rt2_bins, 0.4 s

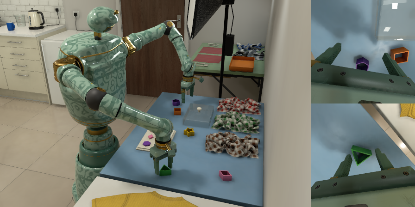R 605 -242 812, 0 1 -100, -38 -92 -1, 62. L 394 437 840, 0 0 -100, 0 -100 0, 110. Base. Camera 1144 -1174 1638, -47 77 -43, 86 52 -2

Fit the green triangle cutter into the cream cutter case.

0 129 128 122 128 128 128 111 128 128 128 128 128 128 0 128 128 128
